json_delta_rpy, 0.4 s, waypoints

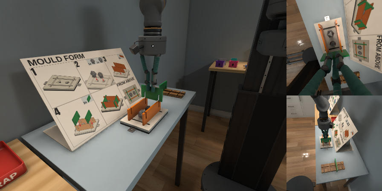R 304 -443 116, 0 -4 -100, 51 -86 3, 11. Camera 768 -179 307, -77 -51 -39, -54 84 -3

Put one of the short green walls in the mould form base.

{"arm": {"position": {"x": -0.1, "y": -0.1, "z": -24.6}, "rotation": {"roll": -0.7, "pitch": 0.1, "yaw": 0.7}, "grip": 0.00}}
